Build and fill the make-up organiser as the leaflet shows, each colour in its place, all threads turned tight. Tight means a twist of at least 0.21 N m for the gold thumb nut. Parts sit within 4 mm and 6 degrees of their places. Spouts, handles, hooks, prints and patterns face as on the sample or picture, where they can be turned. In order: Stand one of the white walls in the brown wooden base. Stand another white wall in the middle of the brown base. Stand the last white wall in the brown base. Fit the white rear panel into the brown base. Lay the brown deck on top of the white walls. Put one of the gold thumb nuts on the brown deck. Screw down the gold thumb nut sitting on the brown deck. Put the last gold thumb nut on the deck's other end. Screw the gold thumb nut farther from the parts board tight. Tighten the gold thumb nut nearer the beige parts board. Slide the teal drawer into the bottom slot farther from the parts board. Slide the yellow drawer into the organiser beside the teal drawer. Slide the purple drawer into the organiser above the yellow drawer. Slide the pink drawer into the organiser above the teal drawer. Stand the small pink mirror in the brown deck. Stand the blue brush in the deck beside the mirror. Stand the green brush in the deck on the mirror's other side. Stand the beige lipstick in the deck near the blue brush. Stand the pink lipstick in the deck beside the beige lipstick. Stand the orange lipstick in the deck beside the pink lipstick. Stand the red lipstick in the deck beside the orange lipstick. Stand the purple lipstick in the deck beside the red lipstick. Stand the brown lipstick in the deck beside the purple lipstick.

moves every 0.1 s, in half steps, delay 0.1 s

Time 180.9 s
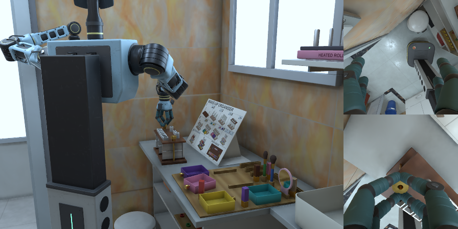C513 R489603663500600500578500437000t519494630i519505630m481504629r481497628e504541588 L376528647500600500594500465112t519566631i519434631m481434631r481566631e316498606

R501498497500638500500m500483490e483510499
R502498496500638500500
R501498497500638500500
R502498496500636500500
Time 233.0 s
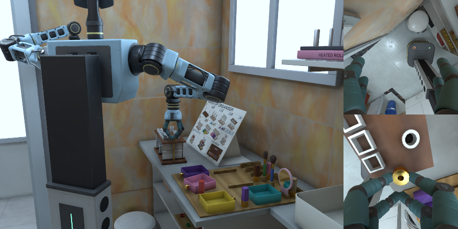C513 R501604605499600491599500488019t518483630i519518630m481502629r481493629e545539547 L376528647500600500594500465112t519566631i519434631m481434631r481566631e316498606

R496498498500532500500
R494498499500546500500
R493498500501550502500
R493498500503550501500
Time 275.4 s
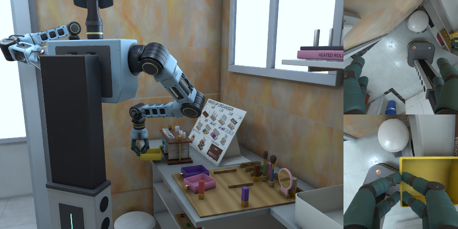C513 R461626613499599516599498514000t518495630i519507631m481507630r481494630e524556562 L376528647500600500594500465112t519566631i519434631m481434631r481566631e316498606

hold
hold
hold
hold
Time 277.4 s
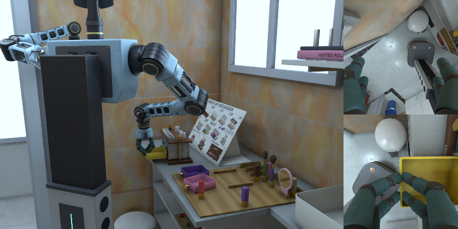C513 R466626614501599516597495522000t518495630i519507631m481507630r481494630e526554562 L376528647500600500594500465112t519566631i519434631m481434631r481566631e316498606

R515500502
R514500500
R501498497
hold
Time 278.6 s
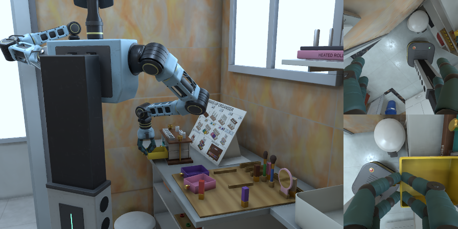C513 R468626614501599516597495522000t518494630i519506630m481506630r481494630e527553561 L376528647500600500594500465112t519566631i519434631m481434631r481566631e316498606

R508500497
R512500500
R512498500
R510498501
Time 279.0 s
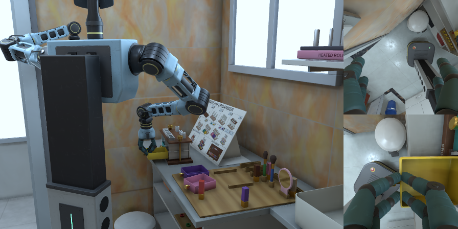C513 R469627614500599515598497521000t518494630i519506630m481506630r481494630e528553561 L376528647500600500594500465112t519566631i519434631m481434631r481566631e316498606

hold
hold
hold
R503500498
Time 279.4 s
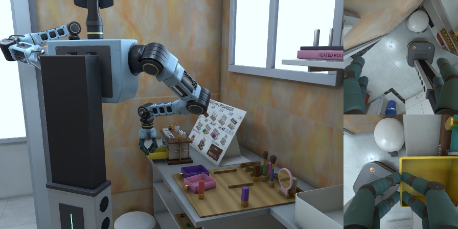C513 R470626615500599515598497521000t518494630i519506630m481506630r481494630e528553561 L376528647500600500594500465112t519566631i519434631m481434631r481566631e316498606

R512500500
R525500503
R540498508
R549498509
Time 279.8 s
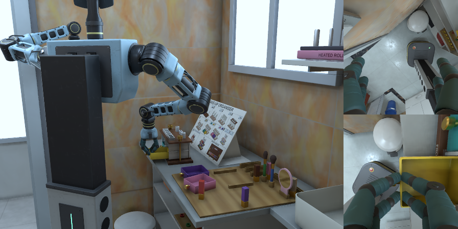C513 R472627615500599515598497521000t518494630i519506630m481506630r481494630e529552560 L376528647500600500594500465112t519566631i519434631m481434631r481566631e316498606

R545500507
R534500505
R523502502
R514500500
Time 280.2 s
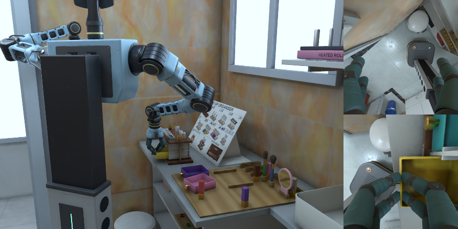C513 R479627617500599515598497521000t518494630i519506630m481506630r481494630e532550558 L376528647500600500594500465112t519566631i519434631m481434631r481566631e316498606

hold
hold
hold
R502500499t500520489i500467476m500469479r500530479
Rt500507497i500487494m500488495r500511495
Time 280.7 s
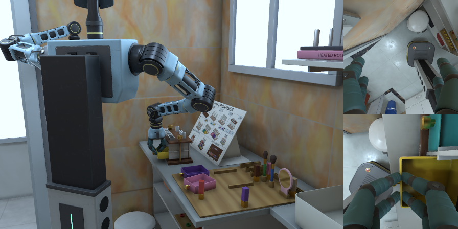C513 R480627617500599515598497521000t518494630i519506630m481506630r481494630e533550558 L376528647500600500594500465112t519566631i519434631m481434631r481566631e316498606

Rt500499500i500501500m500501500r500499500
Rt500497500i500503500m500503500r500497500
hold
hold
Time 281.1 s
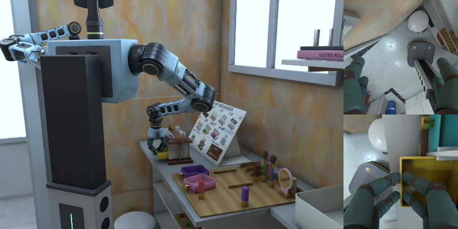C513 R480627617500599515598497521002t518492631i519509631m481509631r481491631e533550558 L376528647500600500594500465112t519566631i519434631m481434631r481566631e316498606

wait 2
R501500497499500498500m500499500
R499500498498500489500
R498498501495502477500
R495494503495504465500
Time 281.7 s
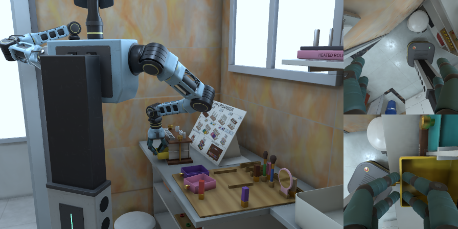C513 R480627617503599514598494521003t518491630i519510631m481510630r481491630e532550559 L376528647500600500594500465112t519566631i519434631m481434631r481566631e316498606

R493490504497504457500
R488486500497504454500
R483480496497502457500
R469482484496502467500e446502546
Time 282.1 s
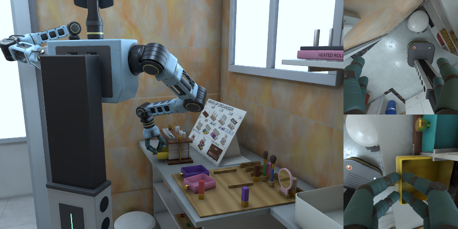C513 R479626618527596511594472519003t518491630i519510631m481509631r481491630e525552566 L376529647500600500594500465112t519566631i519434631m481434631r481566631e316498606

R455492474494500480500t500499500i500501500e450500541
R449508468t500498500m500501500r500499500e458504527
R454526468497500499500m500502500r500498500
R468536473i500501500
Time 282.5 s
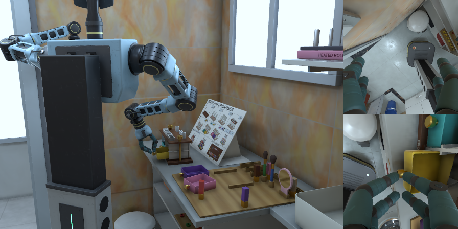C513 R472625614538592509590461520005t518490630i519511631m481510631r481490630e517552573 L376528647500600500594500465112t519566631i519434631m481434631r481566631e316498606

R484536482t500499501r500498501
R505526492m500501501
R521516499i500501500
R541506505
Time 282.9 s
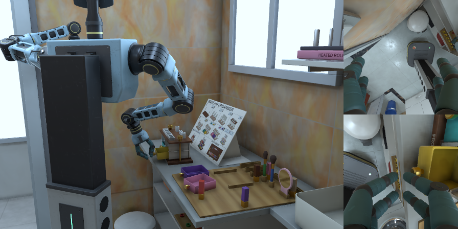C513 R470630612537593508590462520007t518488631i519511631m481511631r481488631e513555573 L376528647500600500594500465112t519566631i519434631m481434631r481566631e316497606

R556502510
R562500513
R560500512
R545498507
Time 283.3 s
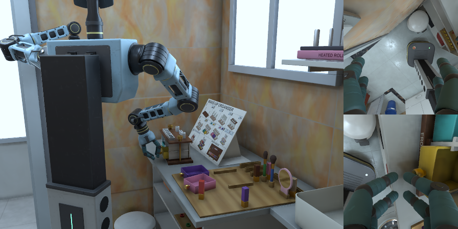C513 R479631614537593508590462520007t518488631i519512631m481512631r481488631e518553571 L376528647500600500594500465112t519566631i519434631m481434631r481566631e316497606

R528498503
hold
hold
hold
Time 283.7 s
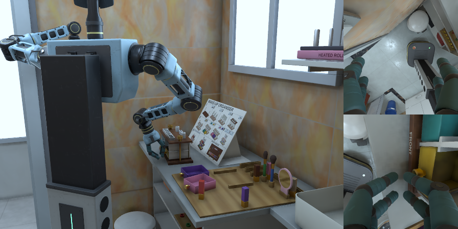C513 R483631615537593508590462520007t518488631i519512631m481512631r481488631e522551570 L376528647500600500594500465112t519566631i519434631m481434631r481566631e316498606

hold
R493500493
R486498485
R487496461
R498494433
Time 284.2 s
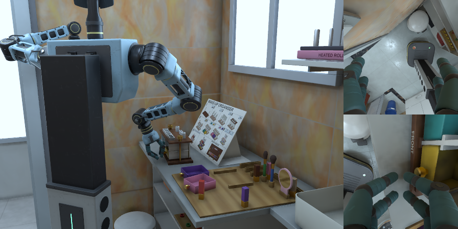C513 R482631613537593508590462520007t518488631i519512631m481512631r481488631e521551570 L376528647500600500594500465112t519566631i519434631m481434631r481566631e316498606

R519492396499500506500
R541488370498498511500
R564482355494496520500
R580474353492494529500
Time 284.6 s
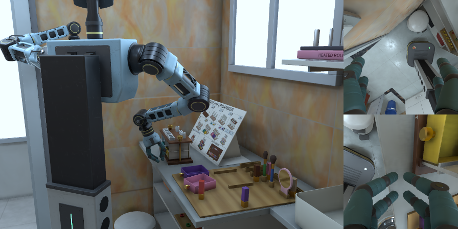C513 R485629596533594508592466521007t518488631i519512631m481512631r481488631e529551563 L376529647500600500594500465112t519566631i519434631m481434631r481566631e316498606

R594468357488494534500
R601464368489494535500
R600466382489494535500
R591472397491494531500
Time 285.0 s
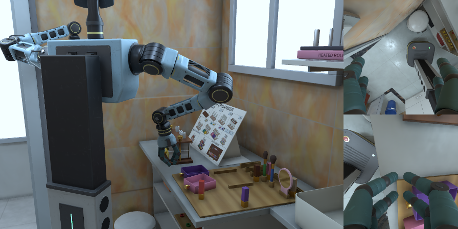C513 R500624573514599504595485526007t518488631i519512631m481512631r481488631e547537538 L376528647500600500594500465112t519566631i519434631m481434631r481566631e316498606

R571484425493496523500
R549496450495498515500
R526502474
hold
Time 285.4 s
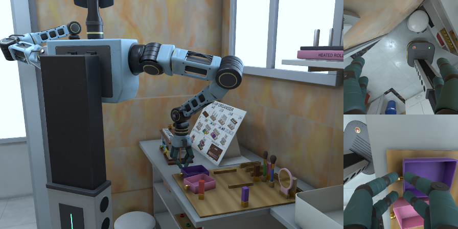C513 R511622560501600501596499529007t518488631i519512631m481512631r481488631e551520516 L376528647500600500594500465112t519566631i519434631m481434631r481566631e316497606

hold
R501500497
hold
hold
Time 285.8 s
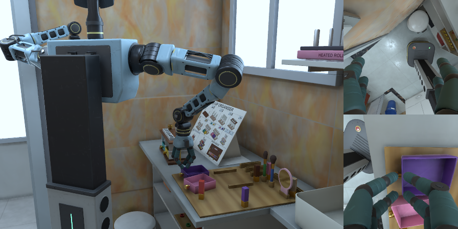C513 R512622560500600500596500529007t518488631i519512631m481512631r481488631e551519515 L376528647500600500594500465112t519566631i519434631m481434631r481566631e316497606

R502514499500498500500t500497500i500503501m500503500r500497500
R506528501500496500500
R504538500i500502500r500498500
R502536499
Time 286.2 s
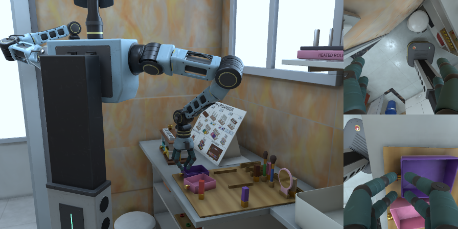C513 R513625560500600500595500530012t518486631i519514631m481514632r481486631e551520516 L376528647500600500594500465112t519566631i519434631m481434631r481566631e316497606

R499530498
R499520498
R501512497
hold
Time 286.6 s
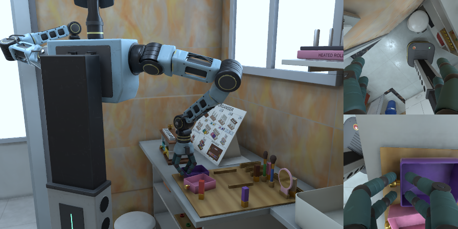C513 R513630560500600500595500531013t518485631i519514631m481515632r481486631e551523518 L376528647500600500594500465112t519566631i519434631m481434631r481566631e316497606

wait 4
R497498499
hold
hold
hold
Rt500506500i500495500m500494500r500505500
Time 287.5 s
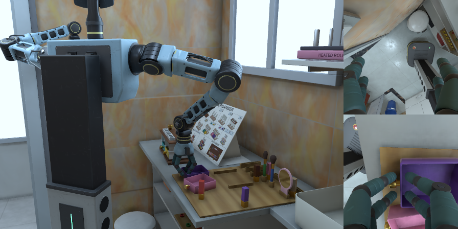C513 R513630560500600500595500531013t518485631i519514631m481515632r481486631e551523519 L376528647500600500594500465112t519566631i519434631m481434631r481566631e316497606

hold
Rt500506500m500494500r500505500
Rt500506500i500495500m500494500r500505500
Ri500495501m500494500r500505500
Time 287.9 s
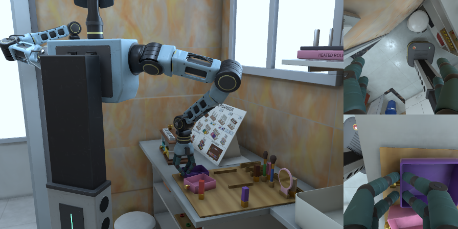C513 R513630560500600500595500531002t518492632i519510631m481509632r481490631e551523519 L376528647500600500594500465112t519566631i519434631m481434631r481566631e316497606

Rt500501499i500498500m500499499r500505500
R499500498t500512493i500483491m500482490r500517491
Rt500522486i500468478m500467477r500531478
Rt500529479i500460465m500458464r500540465
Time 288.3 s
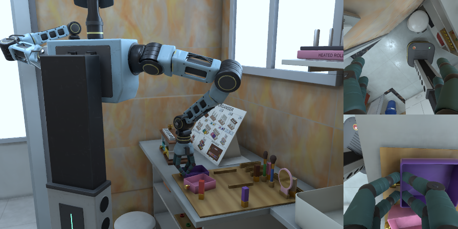C513 R513630560500600500595500531000t518494631i519508631m481507631r481493631e551523519 L376528647500600500594500465112t519566631i519434631m481434631r481566631e316497606

Rt500528481i500461467m500459465r500538467
hold
R499494498
R499484498
R489476505
R471472514
